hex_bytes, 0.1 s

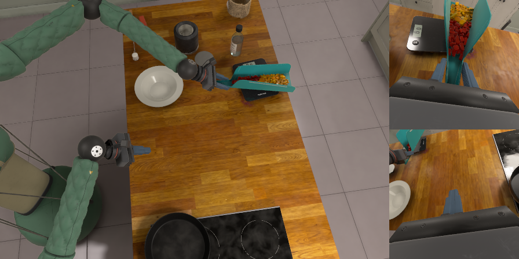R -199 1045 402, 74 64 21, 27 0 -96, 0. L 120 1175 780, 83 56 1, 3 -1 -100, 37. Camera 1240, -2 91 42, 100 2 0

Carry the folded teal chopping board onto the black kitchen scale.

800801800800800800FFF7DF7D382E8527EA7C6BE4
